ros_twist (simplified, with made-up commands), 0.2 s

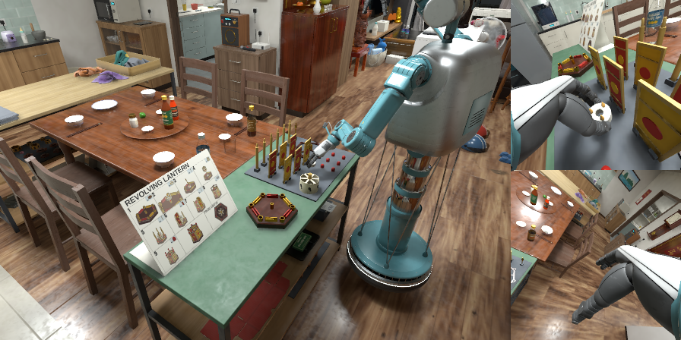R 460 -109 691, 0 0 -100, 100 0 0, 96, tips 15 -12 123, 21 106 124, 4 106 125. L 345 375 71, 42 11 -90, 26 -97 0, 44, tips 17 -20 125, 21 -75 126, 5 -82 125. Base. Camera -550 1433 927, 65 -51 -55, -62 -79 0

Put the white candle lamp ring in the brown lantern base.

right_twist: {linear: {x: 0.000, y: 0.000, z: 0.000}, angular: {x: 0.00, y: 0.00, z: 0.00}}
right_gripper: {position: 0.096}
right_thumb: {thumb_x: 0.000, thumb_y: 0.000, thumb_z: 0.000}
right_index: {index_x: 0.000, index_y: 0.000, index_z: 0.000}
right_middle: {middle_x: 0.000, middle_y: 0.000, middle_z: 0.000}
left_twist: {linear: {x: -0.109, y: 0.117, z: 0.163}, angular: {x: -0.01, y: 0.01, z: -0.11}}
left_gripper: {position: 0.029}
left_thumb: {thumb_x: 0.000, thumb_y: 0.000, thumb_z: 0.000}
left_index: {index_x: 0.000, index_y: 0.000, index_z: 0.000}
left_middle: {middle_x: 0.000, middle_y: 0.000, middle_z: 0.000}
cmd_vel: {linear: {x: 0.000, y: 0.000}, angular: {z: 0.00}}
